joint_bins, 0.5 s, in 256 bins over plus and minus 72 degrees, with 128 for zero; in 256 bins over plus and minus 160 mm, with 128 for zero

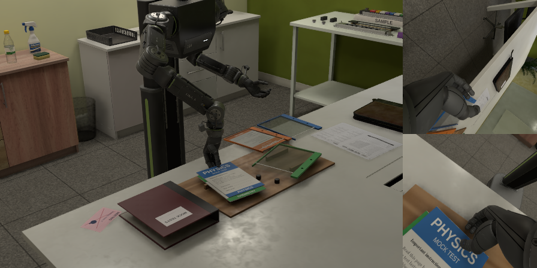R joints 74 55 -112 80 79 -57 -131, 503 -411 30, 58 -28 -77, -75 18 -63, 20, tips 12 23 104, 18 55 106, 3 55 105, -11 56 102, -23 58 92. L joints -51 5 5 125 -39 -5 -148, 322 273 105, 95 -8 29, -30 -25 92, 22, tips 13 -22 105, 17 -56 106, 3 -57 105, -10 -57 102, -23 -59 92. Torso joints 752. Base. Camera 1503 -1779 920, -56 72 -41, 80 60 -3

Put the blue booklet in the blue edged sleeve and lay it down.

129 127 129 124 130 127 125 62 129 129 128 128 128 128 128 128 129 128 128 128 128 128 128 128 128 128 128 128 128 128 69 128 128 128 128 128 128 128 128 128 128 128 128 128 128 128 128 128 128 128
